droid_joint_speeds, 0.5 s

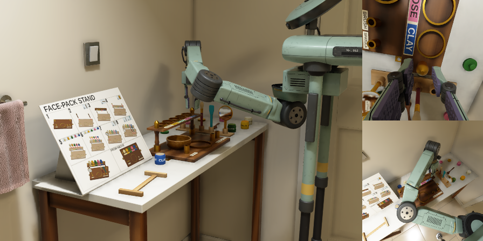R joints -51 108 67 105 66 106 20, 659 -42 951, 0 0 -100, 99 16 0, 29. Torso joints 544. Base. Camera -208 1742 1324, 45 -87 -22, -89 -46 0

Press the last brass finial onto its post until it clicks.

[-0.01, -0.04, 0.03, 0.05, 0.04, -0.04, -0.01, 0.76, 0.001, 0.000, 0.000, 0.000]
